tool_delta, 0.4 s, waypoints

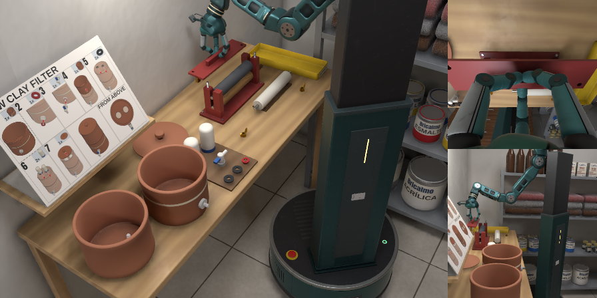R -87 1053 1654, 3 100 0, 90 -3 44, 8, tips 0 -7 147, 7 4 148, -18 10 152. Base. Camera 2021, -4 68 73, 100 6 0

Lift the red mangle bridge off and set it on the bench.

R526485563498501499492t500511493i483490487m529483480 B500500500
